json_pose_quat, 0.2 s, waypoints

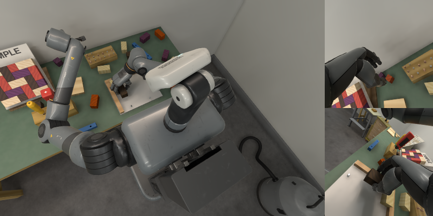R 423 43 91, 1 4 -100, -1 100 4, 32, tips 17 24 123, 26 72 124, 6 72 124, -13 42 57. L 691 201 217, 17 1 -99, -98 -6 -17, 45, tips 16 -16 124, 26 -77 125, 6 -77 125, -13 -41 67. Base. Camera -43 147 905, 30 -28 -91, -49 -87 10
{"right": {"position": [0.423, 0.043, 0.091], "rotation": [0.003, -0.003, 1.000, 0.020], "gripper": 0.032, "thumb": [0.017, 0.024, 0.123], "index": [0.026, 0.072, 0.124], "middle": [0.006, 0.072, 0.124], "ring": [-0.013, 0.042, 0.057]}, "left": {"position": [0.691, 0.201, 0.217], "rotation": [0.061, -0.727, 0.682, -0.061], "gripper": 0.045, "thumb": [0.016, -0.016, 0.124], "index": [0.026, -0.077, 0.125], "middle": [0.006, -0.077, 0.125], "ring": [-0.013, -0.041, 0.067]}, "base": [0.000, 0.000, 0.000]}

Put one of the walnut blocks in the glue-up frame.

{"right": {"position": [0.423, 0.041, 0.068], "rotation": [0.000, -0.012, 1.000, 0.015], "gripper": 0.017, "thumb": [0.018, 0.035, 0.120], "index": [0.025, 0.066, 0.123], "middle": [0.006, 0.067, 0.122], "ring": [-0.013, 0.041, 0.058]}}
